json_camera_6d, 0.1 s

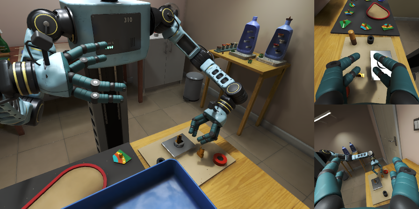R -105 -73 390, 87 -17 46, 41 78 -47, 112, tips 19 -66 131, 19 66 131, -19 66 131, -19 -66 131. L 156 121 684, -67 74 0, -54 -49 68, 29, tips 19 23 131, 19 -22 131, -19 -23 131, -19 23 131. Base. Camera 1381, 5 -83 -55
{"right": {"position": [-0.105, -0.073, 0.390], "rotation": [0.278, -0.600, -0.750, 0.406, 0.781, -0.475], "gripper": 0.112, "thumb": [0.019, -0.066, 0.131], "index": [0.019, 0.066, 0.131], "middle": [-0.019, 0.066, 0.131], "ring": [-0.019, -0.066, 0.131]}, "left": {"position": [0.156, 0.121, 0.684], "rotation": [-0.505, -0.456, -0.733, -0.541, -0.494, 0.681], "gripper": 0.029, "thumb": [0.019, 0.023, 0.131], "index": [0.019, -0.022, 0.131], "middle": [-0.019, -0.023, 0.131], "ring": [-0.019, 0.023, 0.131]}, "base": [0.000, 0.000, 0.000]}

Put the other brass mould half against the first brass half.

{"right": {"position": [-0.105, -0.073, 0.390], "rotation": [0.277, -0.602, -0.749, 0.407, 0.779, -0.476], "gripper": 0.112, "thumb": [0.019, -0.066, 0.131], "index": [0.019, 0.066, 0.131], "middle": [-0.019, 0.066, 0.131], "ring": [-0.019, -0.066, 0.131]}, "left": {"position": [0.175, 0.140, 0.683], "rotation": [-0.540, -0.431, -0.723, -0.531, -0.492, 0.690], "gripper": 0.029, "thumb": [0.019, 0.023, 0.131], "index": [0.019, -0.022, 0.131], "middle": [-0.019, -0.023, 0.131], "ring": [-0.019, 0.023, 0.131]}, "base": [0.000, 0.000, 0.000]}
